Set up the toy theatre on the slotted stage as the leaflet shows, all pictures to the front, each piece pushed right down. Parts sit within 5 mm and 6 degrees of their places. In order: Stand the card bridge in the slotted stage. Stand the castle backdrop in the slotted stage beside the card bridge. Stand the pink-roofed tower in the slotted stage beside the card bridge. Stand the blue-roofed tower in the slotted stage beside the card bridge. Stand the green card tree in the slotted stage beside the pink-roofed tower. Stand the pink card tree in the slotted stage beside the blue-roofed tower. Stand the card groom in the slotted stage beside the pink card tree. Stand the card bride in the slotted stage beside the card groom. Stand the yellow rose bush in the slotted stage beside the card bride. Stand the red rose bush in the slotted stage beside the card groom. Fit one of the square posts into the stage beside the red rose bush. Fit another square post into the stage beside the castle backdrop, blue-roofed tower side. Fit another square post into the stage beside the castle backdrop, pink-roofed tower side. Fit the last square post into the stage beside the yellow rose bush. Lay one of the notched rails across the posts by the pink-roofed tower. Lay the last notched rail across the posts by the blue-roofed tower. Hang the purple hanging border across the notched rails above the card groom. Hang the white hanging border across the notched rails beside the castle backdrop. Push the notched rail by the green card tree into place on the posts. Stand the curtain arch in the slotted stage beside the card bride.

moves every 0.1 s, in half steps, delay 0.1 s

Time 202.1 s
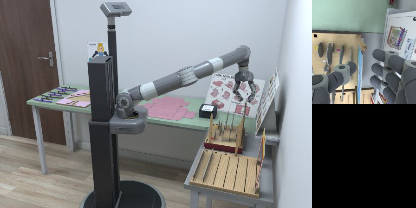C521 R638659672515599495593484467029t500473676i530525678m500525678r470524678e539615632

R463484406
R461490407e457490423
R462496404e454496425
R464500403498500501500e453496432
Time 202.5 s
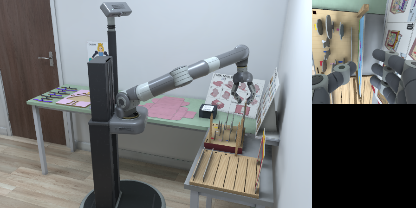C521 R629656651516599495593484467029t500473676i530525678m500525678r470524678e529612614

R463500406e448498435
R462504404500500500500e449500437
R462508404e447502441
R462510407e448504447
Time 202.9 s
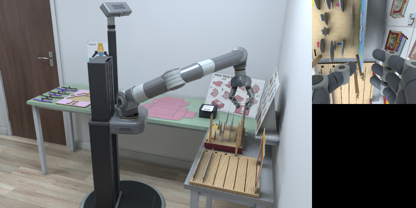C521 R620657627516599495593483467029t500473676i530525678m500525678r470524678e517612600

R464510410e451504452
R467512413e454506457
R473512430e463506468
R481512451e473506478
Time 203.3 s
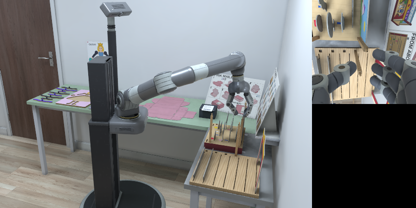C521 R613659610516599495593483467029t500473676i530525678m500525678r470524678e507613590

R489514474e485508486
R496518489
R501514497
hold
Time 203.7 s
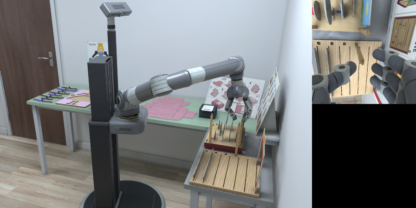C521 R611663604516599495593483467029t500473676i530525678m500525678r470524678e505615588

R498500501
R498500501499500498500
R500500500
hold
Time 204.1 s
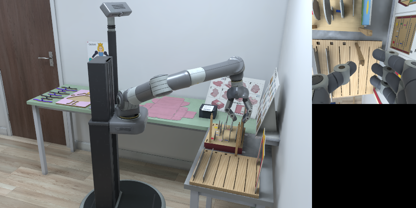C521 R611663605517598494593482467029t500473676i530525678m500525678r470524678e505615588

R500502500t500504500i500495500m500495500r500496500
R500510500t500505500i500494500m500494500r500495500
R500522500i500494500m500494500r500495500
R500536500t500505500i500494500m500494500r500495500
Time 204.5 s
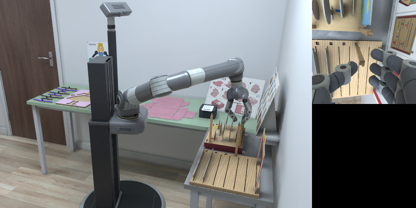C521 R611667605517598494593482467019t500477676i530519678m500519678r470520678e505616587

R499542498t500505500i500494500m500494500r500495500
R498536501t500505500i500494500m500494500r500495500e499524487
R498526501t500505500i500494500m500494500r500495500
Rt500502500i500494500m500497500r500495500
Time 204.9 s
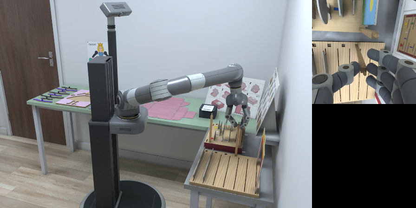C521 R611674605517598494593482467009t500482676i530512679m500514679r470514678e505620584

R499504498t500499500i500494500m500499499r500495500
Rr500495500
Rt500501500i500499500m500497499r500498500
Rt500509497i500497498m500494498r500497498
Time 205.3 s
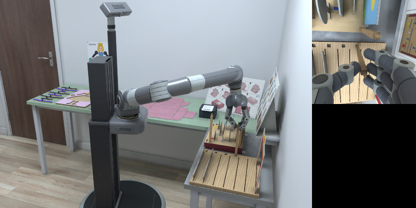C521 R611674604517598494593482467010t500481676i530507679m500514678r470509678e505620584

Rt500516494i500493497m500490497r500495497
Rt500521491i500491495m500487495r500492496
Rt500518491
Rt500517492i500495498m500484494
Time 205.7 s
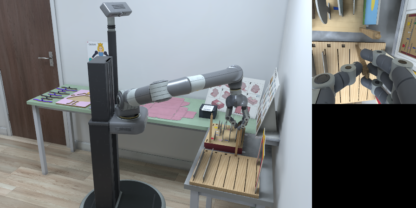C521 R611674604517598494593482467006t500488674i530499674m500517680r470502674e505620584

Rt500514494m500481493
R500496500t500513494m500480492r500499500
R500480500m500479492
R501458502
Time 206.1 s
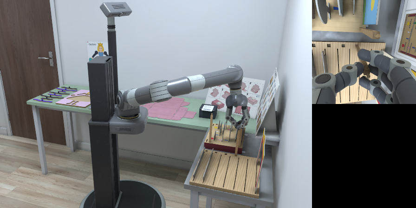C521 R611672604517598494593482467006t500488674i530497674m500517680r470501674e505619585

R500430507e503464521
R499410514e506456529
R498402529e507448540
R499402542e510448545
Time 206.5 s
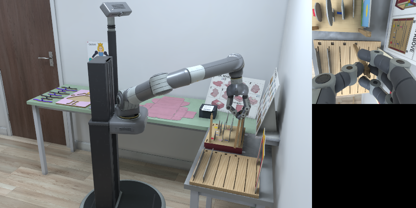C521 R611654608517598494593482467006t500488674i530497674m500517680r470501674e505610591

R498408557503500501500
R497418567
R497430578505500501500
R497440590508500502500e522474545
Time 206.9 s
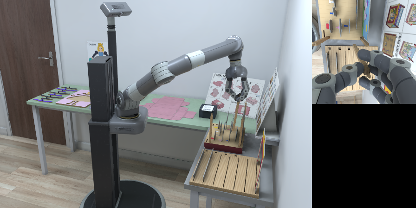C521 R610633625516599498593484466006t500488674i530497674m500517680r470501674e508600602

R497458597509500504500t500512495m500478491r500499500e525486539
R496474600511500503500e524494532
R496490604513500502500e526504524
R496504604514498504500e528514516
